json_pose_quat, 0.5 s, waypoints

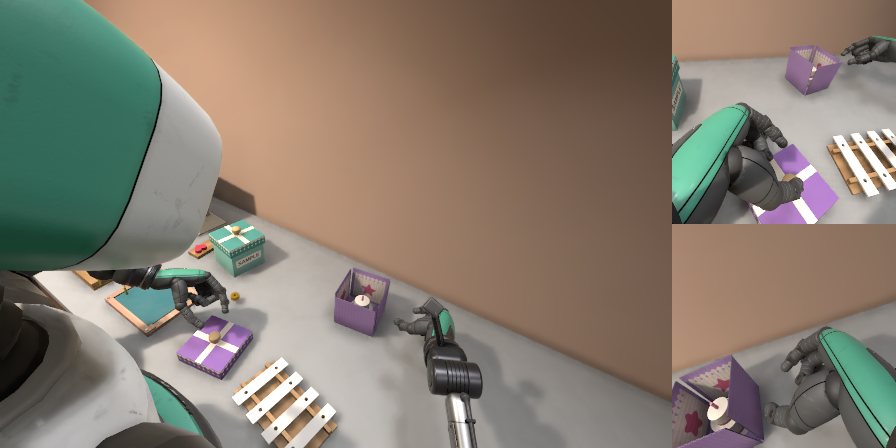R 556 -113 89, 33 77 -55, 92 -40 -1, 26, tips 15 19 124, 15 75 125, 6 44 74, -10 40 66, -21 39 60. L 319 231 91, -11 -71 -69, -99 16 -1, 25, tips 15 -19 124, 15 -75 125, 6 -43 74, -10 -41 66, -22 -39 59. Base. Camera 53 -205 628, 73 42 -54, 53 -85 6
{"right": {"position": [0.556, -0.113, 0.089], "rotation": [0.264, -0.737, -0.482, -0.394], "gripper": 0.026, "thumb": [0.015, 0.019, 0.124], "index": [0.015, 0.075, 0.125], "middle": [0.006, 0.044, 0.074], "ring": [-0.010, 0.040, 0.066], "little": [-0.021, 0.039, 0.060]}, "left": {"position": [0.319, 0.231, 0.091], "rotation": [0.296, 0.595, -0.702, 0.256], "gripper": 0.025, "thumb": [0.015, -0.019, 0.124], "index": [0.015, -0.075, 0.125], "middle": [0.006, -0.043, 0.074], "ring": [-0.010, -0.041, 0.066], "little": [-0.022, -0.039, 0.059]}, "base": [0.000, 0.000, 0.000]}

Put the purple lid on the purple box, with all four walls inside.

{"right": {"position": [0.557, -0.113, 0.089], "thumb": [0.015, 0.018, 0.124], "middle": [0.006, 0.044, 0.073], "little": [-0.021, 0.039, 0.059]}, "left": {"position": [0.308, 0.240, 0.081], "rotation": [0.323, 0.596, -0.682, 0.276], "index": [0.015, -0.074, 0.125], "middle": [0.006, -0.044, 0.074], "ring": [-0.010, -0.041, 0.065]}}
